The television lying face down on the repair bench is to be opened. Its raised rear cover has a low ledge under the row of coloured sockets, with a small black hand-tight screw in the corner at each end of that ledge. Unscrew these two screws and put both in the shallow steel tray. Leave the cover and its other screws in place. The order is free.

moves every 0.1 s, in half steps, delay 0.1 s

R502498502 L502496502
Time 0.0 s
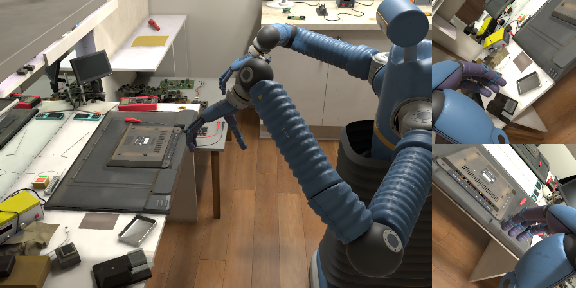C532 R524685643500600500400500509116t515473639i523611642m506611642r489611637e584665755 L504664507500600500600500491116t515527639i523389642m506389642r490388637e589679423

hold
Rr500488501
Rr499450491
Ri501500500r500429464
Rr502442437
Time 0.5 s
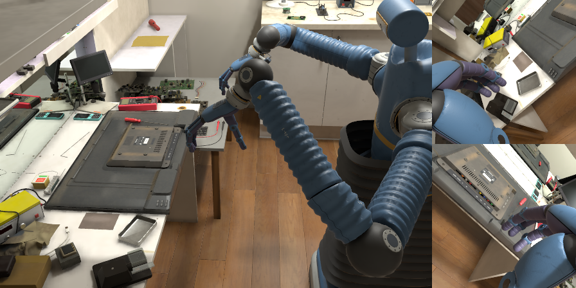C532 R524685643500600500400500509116t515473639i523611642m506611642r489557624e584665755 L503664508500600500600500491116t515527639i523389642m506389642r490388637e589679423

Rr502475448
Rr502495474
Rr501500493
hold
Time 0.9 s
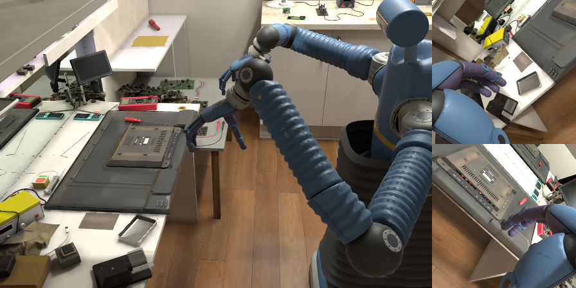C532 R524685643500600500400500509116t515473639i524611642m506611642r491531571e584665755 L503664507500600500600500491116t515527639i523389642m506389642r490388637e589679423

R502496500r500500499
R496496499498500502500
R484494497495500503500
R470494495495500507500
R457492491492500509500e491504492
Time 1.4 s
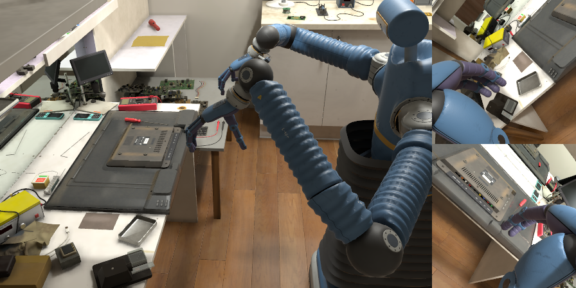C532 R522685642499600498400499509116t515473639i524611642m506611642r491531571e583666754 L504664507500600500600500491116t515527639i523389642m506389642r490388637e589679423

R445490489490500512500e491502492
R433486489489498514500e489502490
R421486489487498518500e488512490
R409482489486498522500e486512488
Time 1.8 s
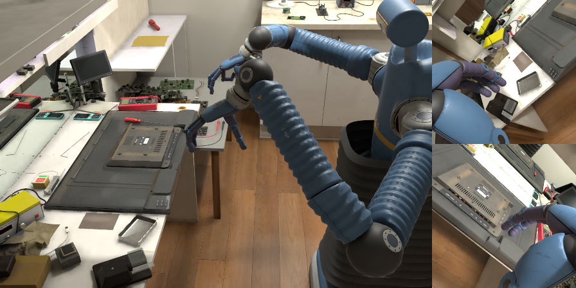C532 R508683639491599492401491509116t515473639i524611642m506611642r491531571e581666752 L504664507500600500600500491116t515527639i523389642m506389642r490388637e589678423

R400484491486498524500e484518487
R390480494488498526500e482512485
R381480496487496530500e483514483
R376476502489494533500e483514483
